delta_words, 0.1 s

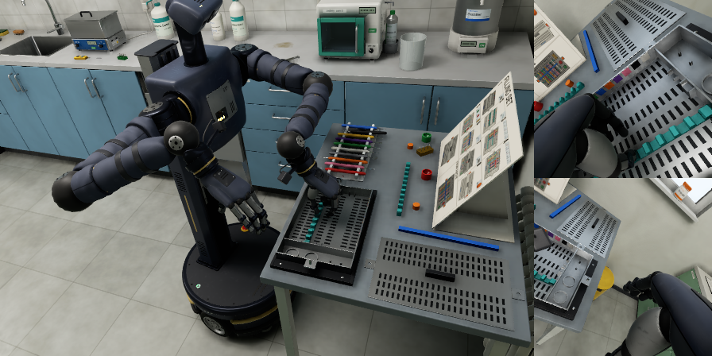R -135 623 667, 0 100 0, 86 0 -51, 96, tips 15 -12 123, 21 106 124, 4 106 125, -13 107 122, -28 104 102. L 57 795 835, -11 99 3, -92 -11 36, 9, tips 14 -30 124, 15 -65 126, 7 -44 74, -10 -40 66, -22 -39 60. Base. Camera 1707, -8 61 79, 99 13 0

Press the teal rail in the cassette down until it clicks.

R right 3 down 2 near 3 tipaway 0 L right 1 down 7 tipaway 1 tipright 1 open 2t503503502i500500500m500500499r500500499l500500500
